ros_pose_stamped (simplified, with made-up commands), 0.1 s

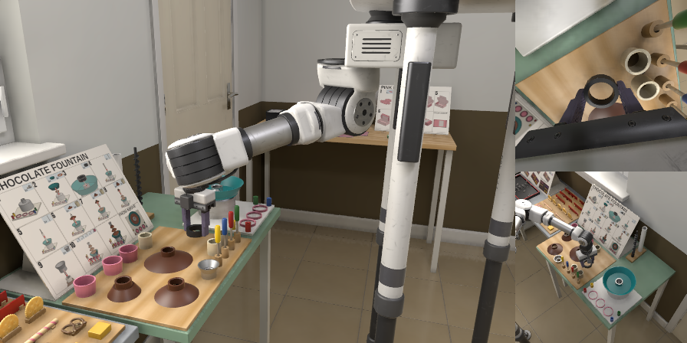R 642 -67 55, 0 0 -100, -96 27 0, 55. Base. Camera 176 947 562, 26 -92 -29, -96 -27 0
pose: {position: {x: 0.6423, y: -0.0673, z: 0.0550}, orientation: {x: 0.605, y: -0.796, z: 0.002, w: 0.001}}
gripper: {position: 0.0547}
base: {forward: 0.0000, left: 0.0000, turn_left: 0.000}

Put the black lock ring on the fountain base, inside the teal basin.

pose: {position: {x: 0.6417, y: -0.0695, z: 0.0870}, orientation: {x: 0.626, y: -0.780, z: 0.002, w: 0.001}}
gripper: {position: 0.0416}
